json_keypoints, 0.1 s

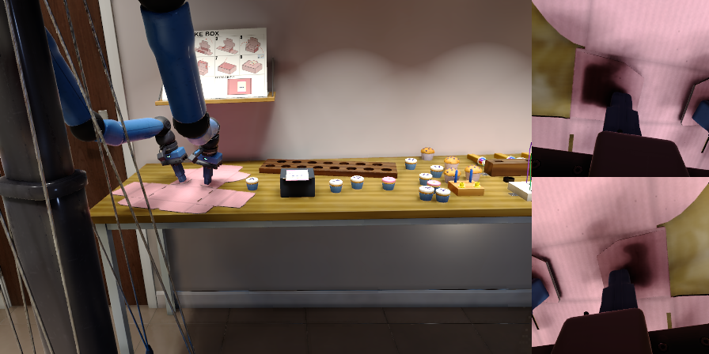R 570 4 24, 16 21 -97, 1 -98 -21, 0. L 569 118 24, 16 -20 -97, 1 -98 20, 0. Base. Camera -672 -720 493, 89 34 -31, 35 -94 -4
{"right": {"points": [551.5, -20.3, 139.5, 570.2, 14.1, 25.7, 570.4, -5.5, 21.6]}, "left": {"points": [549.7, 142.1, 139.6, 568.8, 108.2, 25.7, 568.7, 127.8, 21.6]}, "base": [0.0, 0.0, 0.000]}

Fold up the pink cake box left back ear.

{"right": {"points": [557.9, -30.8, 153.9, 572.8, 6.9, 40.5, 572.9, -12.6, 35.8]}, "left": {"points": [555.2, 155.0, 153.5, 571.6, 116.1, 40.7, 571.5, 136.7, 35.6]}, "base": [0.1, 0.0, 0.000]}
